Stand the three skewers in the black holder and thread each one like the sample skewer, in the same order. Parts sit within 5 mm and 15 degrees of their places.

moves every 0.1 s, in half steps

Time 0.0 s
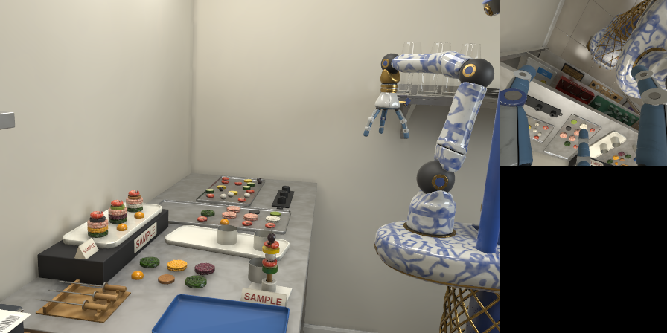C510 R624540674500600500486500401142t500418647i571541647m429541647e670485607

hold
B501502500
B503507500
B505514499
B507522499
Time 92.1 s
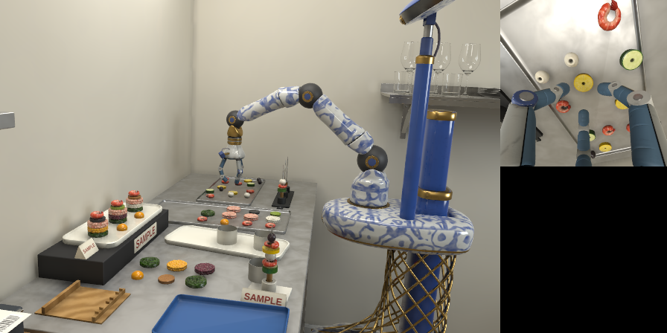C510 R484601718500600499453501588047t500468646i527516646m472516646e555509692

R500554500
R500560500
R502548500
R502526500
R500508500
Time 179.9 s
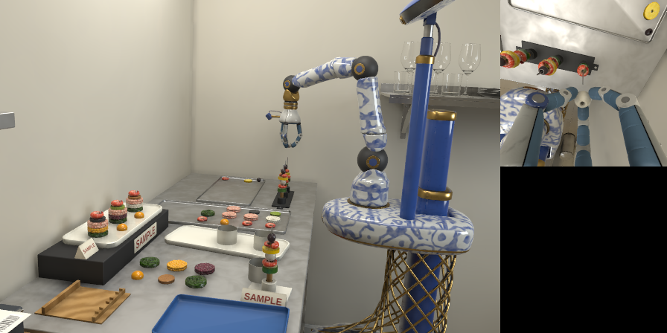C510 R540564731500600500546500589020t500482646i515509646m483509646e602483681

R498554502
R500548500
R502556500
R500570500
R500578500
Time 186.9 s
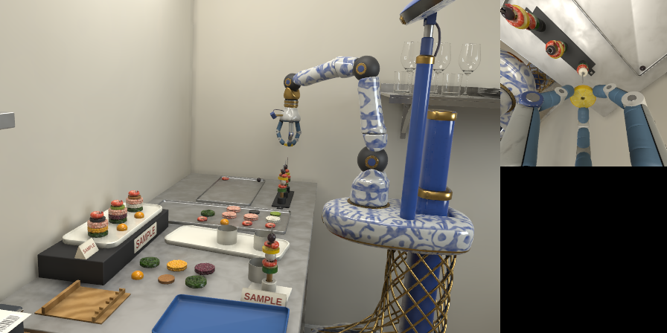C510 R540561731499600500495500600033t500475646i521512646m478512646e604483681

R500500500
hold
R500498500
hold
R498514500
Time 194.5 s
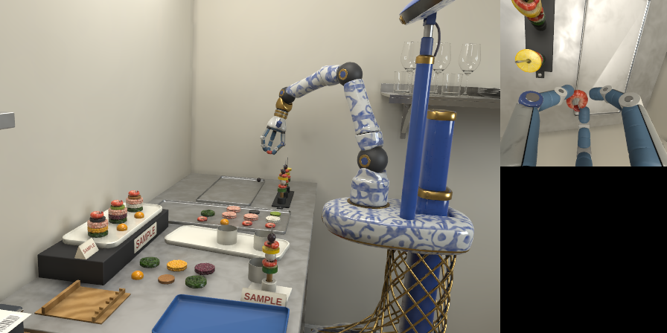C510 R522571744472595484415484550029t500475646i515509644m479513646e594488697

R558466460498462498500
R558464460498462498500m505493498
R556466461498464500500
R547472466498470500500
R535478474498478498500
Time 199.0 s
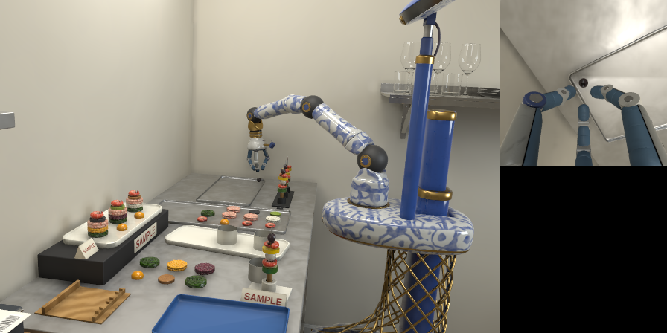C510 R510601779510599502408510461026t500478647i518510646m482511647e563522723

hold
R502514500
R508540503
R508554503
R504552503
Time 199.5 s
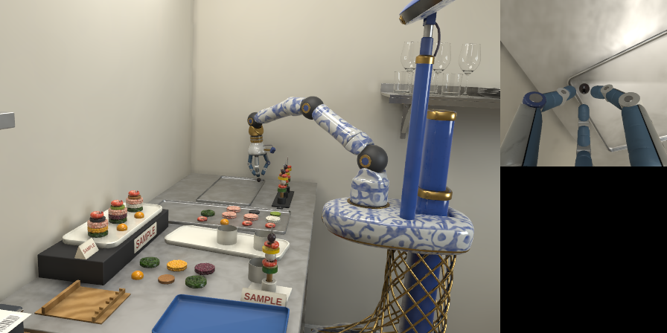C510 R511608779510600502408510461026t500478647i518510647m482511647e563523724

R502538500
hold
R500502498
R500500500
Rt500505500i496498500m504497500
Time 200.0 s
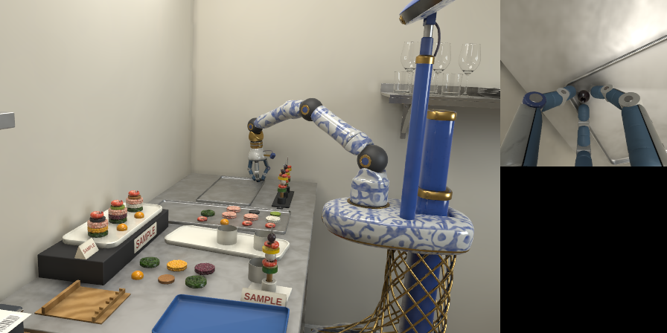C510 R512613779510600502408510461026t500478647i518510647m482511647e562525725

hold
Rt500505500i496498500m504497500
Rt500505500i496497500m505497500
Rt500505500i496497500m505498500
Rt500502499i498499499m502499499
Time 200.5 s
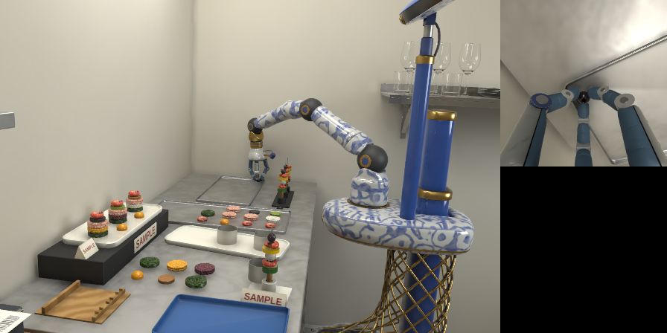C510 R512613779510600502408510461015t500485647i514508647m486508648e562525725

Rt500504497i494497496m506497496
Rt500505496i492496495m507496495
Rt500505497i493496496
Ri494497497
hold
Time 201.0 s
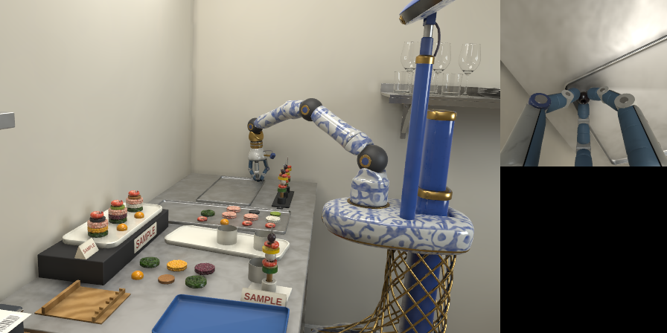C510 R512613779510600502408510461014t500485646i513507646m487507646e562525725

hold
R501468496
R501436492
R513424474
R524426456
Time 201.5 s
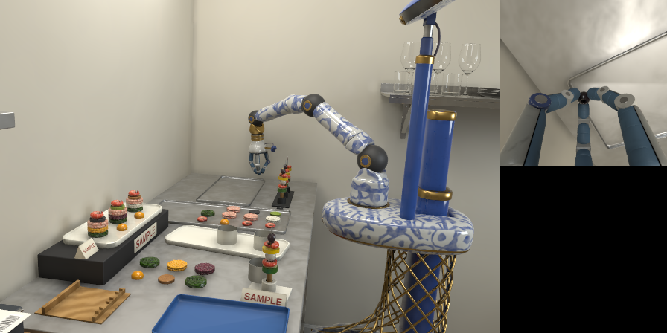C510 R513602777510600502408510461014t500485646i513507646m487507646e565518722

R535432441
R540440434
R543442430
R543442430
R543442430
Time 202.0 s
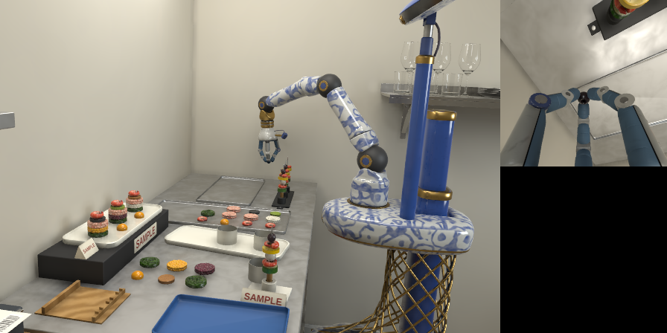C510 R523585759509600503408509461014t500485646i513507646m487507646e577498707

R543444430
R543444430
R543444430
R541444432
R540444434
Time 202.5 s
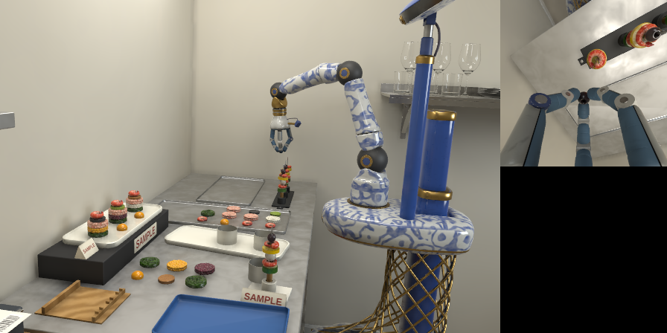C510 R535569740509600503408510461014t500485646i513507646m487507646e593486691

R534454445
R526466458
R512482478
hold
hold
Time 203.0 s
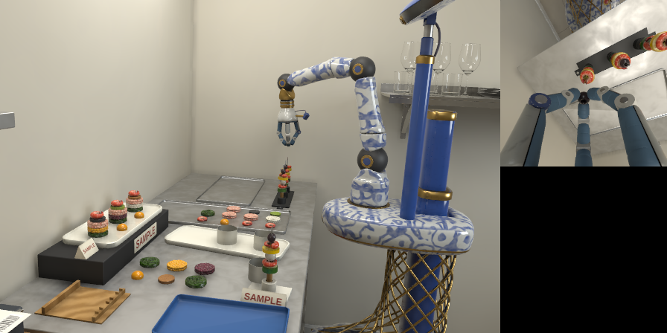C510 R540561731510600502408510461014t500485646i513507646m487507646e601483684

R500500500
hold
R500514500t500504499i493498497m506495497
R500542502
R500554502
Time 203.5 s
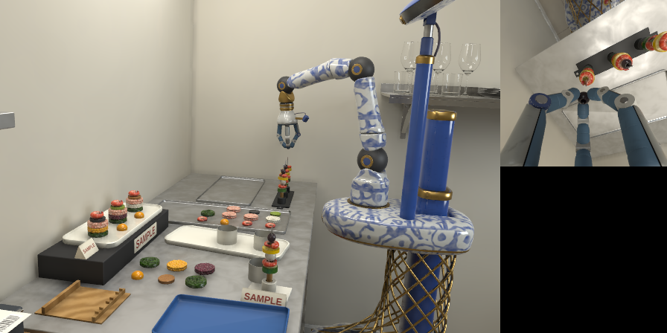C510 R540564731510599502408510461014t500485646i513508646m487507646e600484685

R500548500
R500546498
R500556500
R500550500t500502499i497498499m504498499
R500526500t500499500i500499500m501500500
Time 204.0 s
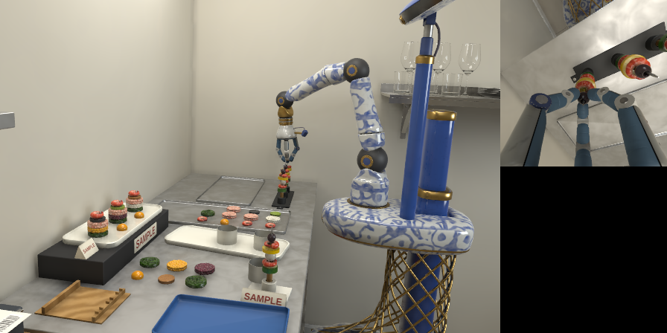C510 R540580731510599502408510461014t500485647i512508646m486507646e596485688

R500508500i501500500m499500500
Rt500498500i501501500m499501500
Rt500498500i502502500m498501500
hold
Rt500498500
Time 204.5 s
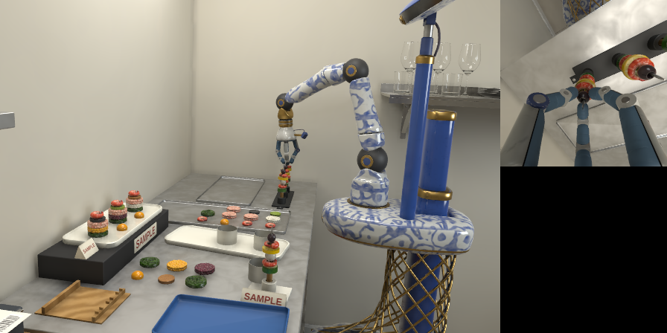C510 R540581731510599502408510461020t500482647i515509646m484508647e596485688

R500494500i501500500m499501500
R500468500i501500500
R496440501t500498500i503501500m498502500
R481424503t500493500i507504500m494505500
R462418506t500488500i512506500m489507500
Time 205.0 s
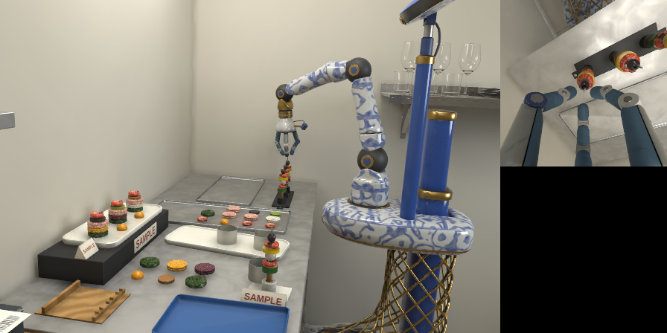C510 R538570731510600502408510461026t500478647i518511646m481510647e598484686

R446424509t500484500i515508500m486509500
R437436511t500485500i514508500m486508500
R441450510
R456464508i505503500
R477482504
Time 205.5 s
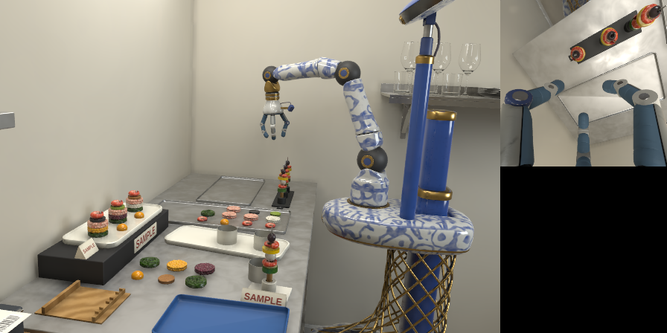C510 R524553733510599502408510461065t500459647i535520647m465520647e589488691

R492496501
hold
R500500500
hold
hold
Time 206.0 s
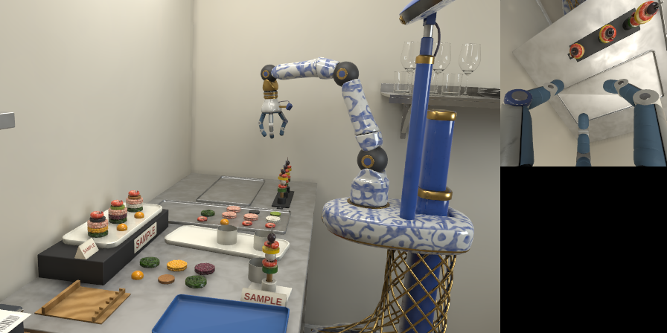C510 R523553734510599502408510461066t500459647i535520647m464520647e588488692

hold
hold
hold
hold
hold
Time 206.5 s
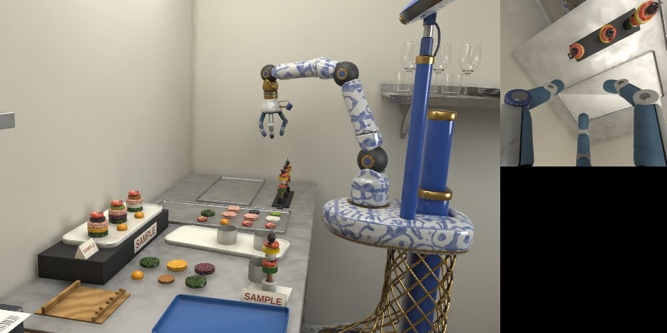C510 R523553734510599502408510461066t500459647i535520647m464520647e588488692

done
